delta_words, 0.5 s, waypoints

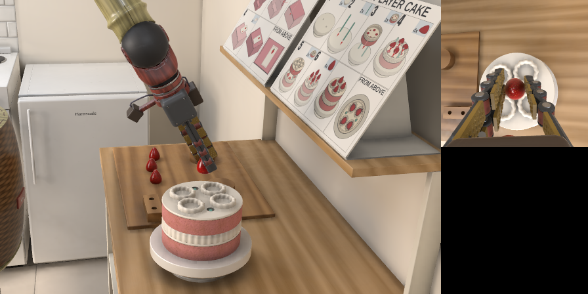R -9 468 1072, 41 88 24, 27 14 -95, 30. Base. Camera 1611, 2 38 92, 100 -4 0

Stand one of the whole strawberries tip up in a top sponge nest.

R right 10 near 20 cw 3 close 3 B500501500
